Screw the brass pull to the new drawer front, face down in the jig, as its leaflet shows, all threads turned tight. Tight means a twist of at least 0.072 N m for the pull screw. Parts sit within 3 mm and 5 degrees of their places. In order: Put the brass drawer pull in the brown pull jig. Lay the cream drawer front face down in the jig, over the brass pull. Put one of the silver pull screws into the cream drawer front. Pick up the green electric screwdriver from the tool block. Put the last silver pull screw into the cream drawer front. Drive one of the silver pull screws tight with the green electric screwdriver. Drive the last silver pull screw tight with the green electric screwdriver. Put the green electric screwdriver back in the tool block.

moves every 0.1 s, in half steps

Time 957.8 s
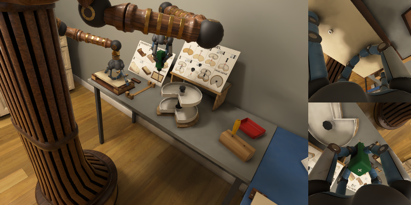C536 R521627534500600500424500565035t500472678i528501679m500527679r473500678e555556435 L441707603499600501564500577009t500514663i634500667m500485663r368500668e339616609

Rt498521489 Lt500506500i505500496m500495500r494500496
Rt498521488 Li507500494r491500494
Rt498521488 Li511500491r491500493
Rt498521489 Li509500493r492500494
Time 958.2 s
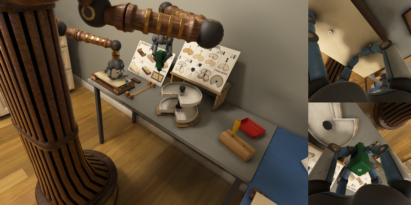C536 R521627534500600500424500565035t500472678i528501679m500527679r473500678e555556435 L440707603499600500564500577019t500520663i640500662m500481663r361500663e338616609

Rt498521489 Lr494500495
Rt498521489r529503483
R489498505t498521489 L497494499r498500498
R477502516t498521489 L497486499
